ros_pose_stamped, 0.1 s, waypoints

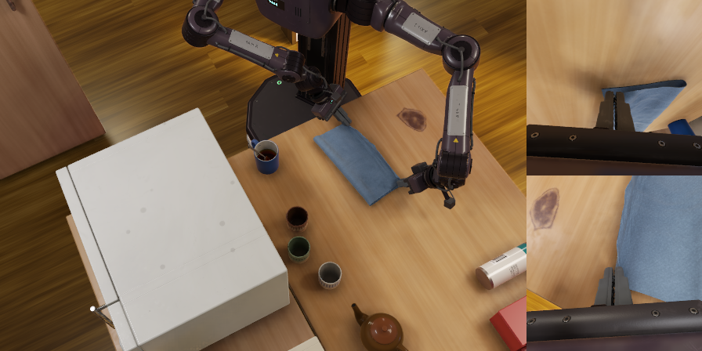R 230 281 745, -10 63 -77, 98 -8 -19, 2. L 334 532 744, 3 -57 -82, 89 -35 27, 2. Camera 1174 689 2353, -36 -29 -89, -54 84 -6
right_pose: {position: {x: 0.2301, y: 0.2809, z: 0.7449}, orientation: {x: -0.712, y: -0.615, z: -0.177, w: 0.289}}
right_gripper: {position: 0.0016}
left_pose: {position: {x: 0.3337, y: 0.5318, z: 0.7442}, orientation: {x: 0.809, y: 0.506, z: -0.146, w: 0.261}}
left_gripper: {position: 0.0021}

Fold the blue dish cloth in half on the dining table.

right_pose: {position: {x: 0.2305, y: 0.2803, z: 0.7442}, orientation: {x: -0.714, y: -0.611, z: -0.177, w: 0.292}}
right_gripper: {position: 0.0032}
left_pose: {position: {x: 0.3338, y: 0.5321, z: 0.7444}, orientation: {x: 0.809, y: 0.506, z: -0.146, w: 0.261}}
left_gripper: {position: 0.0034}
